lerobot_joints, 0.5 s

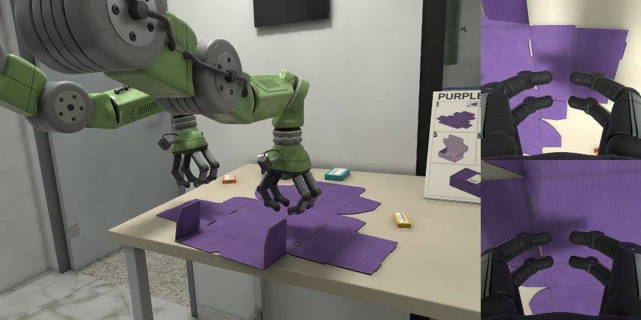R joints -11 22 35 32 36 -109 -44, 596 -90 52, -2 1 -100, 0 100 1, 20, tips 18 -18 131, 18 18 130, -18 18 130, -18 -18 131. L joints 2 16 28 56 55 -125 -46, 576 170 74, -2 -19 -98, -1 98 -19, 20, tips 18 18 131, 18 -18 131, -18 -18 131, -18 18 131. Torso joints 780. Base. Camera -61 -537 352, 73 64 -22, 65 -76 -6
{"right_j1.pos": -11.4, "right_j2.pos": 21.7, "right_j3.pos": 34.9, "right_j4.pos": 32.2, "right_j5.pos": 35.7, "right_j6.pos": -108.7, "right_j7.pos": -43.7, "right_grip.pos": 16, "right_thumb_x.pos": 18.5, "right_thumb_y.pos": -18.4, "right_thumb_z.pos": 130.9, "right_index_x.pos": 18.4, "right_index_y.pos": 17.8, "right_index_z.pos": 130.3, "right_middle_x.pos": -18.4, "right_middle_y.pos": 17.9, "right_middle_z.pos": 130.3, "right_ring_x.pos": -18.4, "right_ring_y.pos": -18.1, "right_ring_z.pos": 130.9, "left_j1.pos": 2.2, "left_j2.pos": 16.2, "left_j3.pos": 27.7, "left_j4.pos": 55.6, "left_j5.pos": 54.7, "left_j6.pos": -125.0, "left_j7.pos": -45.8, "left_grip.pos": 16, "left_thumb_x.pos": 18.4, "left_thumb_y.pos": 17.8, "left_thumb_z.pos": 130.9, "left_index_x.pos": 18.4, "left_index_y.pos": -18.0, "left_index_z.pos": 130.8, "left_middle_x.pos": -18.4, "left_middle_y.pos": -18.0, "left_middle_z.pos": 130.8, "left_ring_x.pos": -18.4, "left_ring_y.pos": 18.0, "left_ring_z.pos": 130.8, "t1.pos": 780.2, "forward.pos": 0.0, "left.pos": 0.0, "turn_left.pos": 0.0}

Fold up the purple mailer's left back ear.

{"right_j1.pos": -11.9, "right_j2.pos": 26.8, "right_j3.pos": 27.6, "right_j4.pos": 29.6, "right_j5.pos": 31.3, "right_j6.pos": -100.9, "right_j7.pos": -46.8, "right_grip.pos": 16, "right_thumb_x.pos": 18.5, "right_thumb_y.pos": -18.0, "right_thumb_z.pos": 131.1, "right_index_x.pos": 18.4, "right_index_y.pos": 18.0, "right_index_z.pos": 130.4, "right_middle_x.pos": -18.4, "right_middle_y.pos": 18.1, "right_middle_z.pos": 130.5, "right_ring_x.pos": -18.4, "right_ring_y.pos": -18.0, "right_ring_z.pos": 131.0, "left_j1.pos": 5.2, "left_j2.pos": 28.9, "left_j3.pos": 13.7, "left_j4.pos": 44.7, "left_j5.pos": 47.7, "left_j6.pos": -107.4, "left_j7.pos": -61.7, "left_grip.pos": 16, "left_thumb_x.pos": 18.4, "left_thumb_y.pos": 17.9, "left_thumb_z.pos": 130.9, "left_index_x.pos": 18.4, "left_index_y.pos": -18.2, "left_index_z.pos": 131.0, "left_middle_x.pos": -18.4, "left_middle_y.pos": -18.2, "left_middle_z.pos": 131.0, "left_ring_x.pos": -18.4, "left_ring_y.pos": 18.5, "left_ring_z.pos": 130.7, "t1.pos": 780.2, "forward.pos": -0.2, "left.pos": 0.0, "turn_left.pos": 0.0}
